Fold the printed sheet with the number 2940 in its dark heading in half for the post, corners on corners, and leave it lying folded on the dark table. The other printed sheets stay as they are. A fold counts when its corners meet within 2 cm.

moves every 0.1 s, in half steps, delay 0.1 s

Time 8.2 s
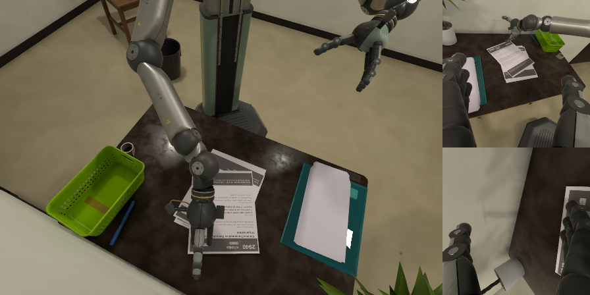C558 R493670274496562421503579562126t500425645i523574647m500574647r477574647e450611395 L587602382433541438428486568126t500576645i523426647m500426647r477426647e650609488

hold
R500498502
hold
hold
R500500502
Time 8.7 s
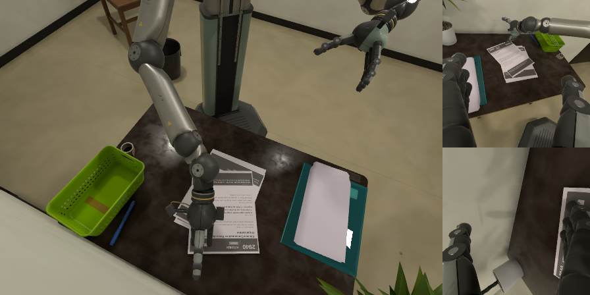C558 R492672274496562421503579562126t500425645i523574647m500574647r477574647e451611395 L587602382433541438428486568126t500576645i523426647m500426647r477426647e650609488

R498504502
R498506502
R498508502
R500508502
R500508502
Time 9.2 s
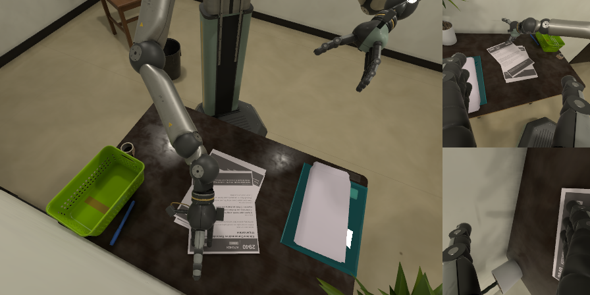C558 R492673274496562421503579562126t500425645i523574647m500574647r477574647e452612395 L587602382433541438428486568126t500576645i523426647m500426647r477426647e650609488

R498510502
R498510502
R500508502
R500508502
R498498502
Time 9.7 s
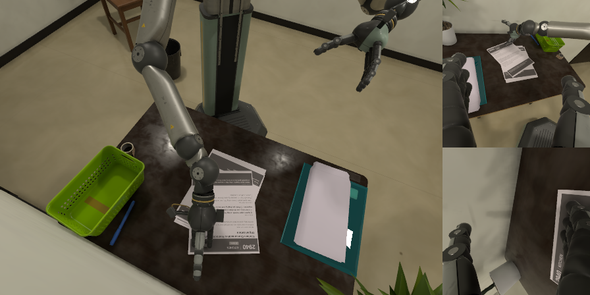C558 R493676274496562421503579562126t500425645i523573647m500573647r477574647e453612395 L587602382433541438428486568126t500576645i523426647m500426647r477426647e650609488

hold
hold
hold
hold
hold
hold
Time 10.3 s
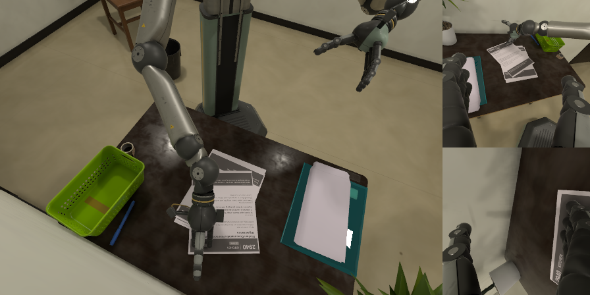C558 R492676274496562421503579562126t500425645i523573647m500573647r477573647e453612395 L587602382433541438428486568126t500576645i523426647m500426647r477426647e650609488

R498500502
R497500505498502500500
R487502508498504500500
R474502511500508500500
R456504516500512502500
R441504521500516502500i500502500
R427504524500520500500i500502499m500502499r500502499
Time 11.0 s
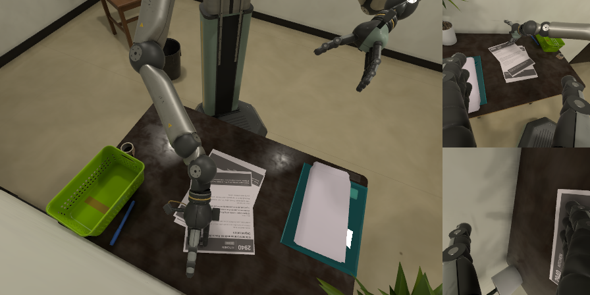C558 R487676276491561422507579561126t500425645i523573647m500573647r477573647e450613397 L587602382433541438428486568126t500576645i523426647m500426647r477426647e650609488

R418504528500524500500i500503499
R416504530500526500500m500503499r500503499
R415504534500526500500i500504498
R423504543502524500500
R431506556502522502500
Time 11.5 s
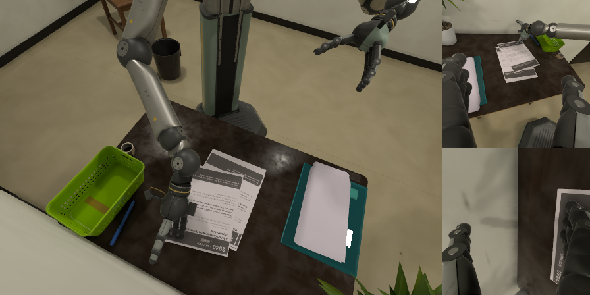C558 R466676283475562426520578559126t500424645i523573647m500573647r477574647e440613402 L587602382433541438428486568126t500576645i523426647m500426647r477426647e650609488

R449504566500520502500m500503499
R470504577500516502500i500503499
R493504581500510500500i500503499r500503499
R509504582500506500500i500503499
R523504577
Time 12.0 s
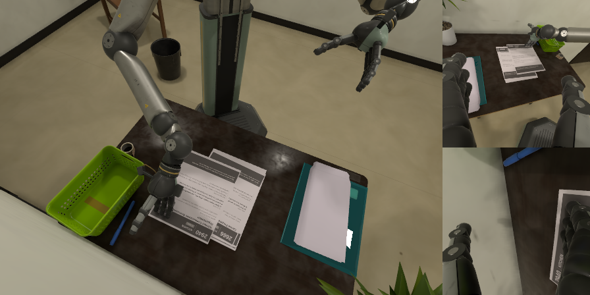C558 R455676301464563431530578556126t500425645i523574647m500574647r477574647e427614412 L587602382433541438428486568126t500576645i523426647m500426647r477426647e650609488

R530504576
R531504578502500502500
R527504578i500503499
R515504579
R503502583m500502498
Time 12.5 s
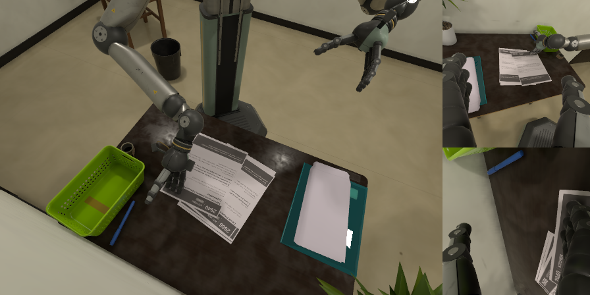C558 R463676321463564432530577556126t500425645i523574647m500574647r477574647e420611416 L587602382433541438428486568126t500576645i523426647m500426647r477426647e650609488

R484502580502502500500r500502498
R469502575
R453502566m500500501
R442502558m500499501r500501500
R437502553500500500500r500499501
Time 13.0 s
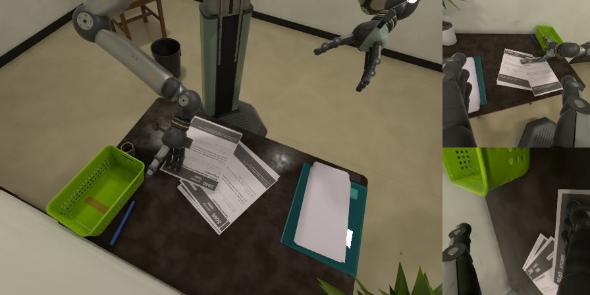C558 R458676341463564433531576556126t500424645i523574647m500575646r477575645e409600418 L587602382433541438428486568126t500576645i523426647m500426647r477426647e650609488

R436502549
R439502542
R449502534502500500500
R464502525
R475502519
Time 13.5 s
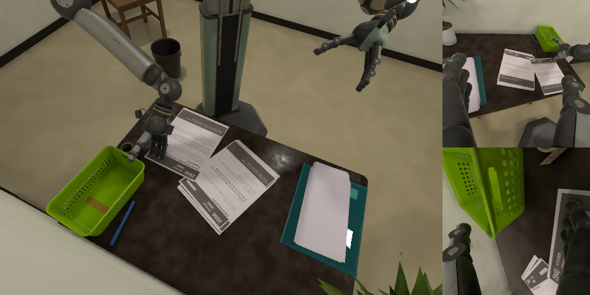C558 R442676352464565434532576557126t500424645i523574647m500574647r477574646e399587424 L587602382433541438428486568126t500576645i523426647m500426647r477426647e650609488

R486502511
Ri500504498
hold
hold
R498494500m500501500
R500486500
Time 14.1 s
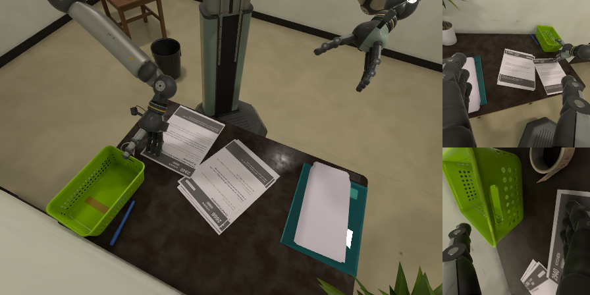C558 R439676355464566434532575557126t500424645i523573647m500573647r477573647e397585425 L587602382433541438428486568126t500576645i523426647m500426647r477426647e650609488

R508482499504498497500i500502499
R509480502509498494500i500498501
R508480509511500494500
R510478508511500494500e493510528
R506480511513500494500e499532537
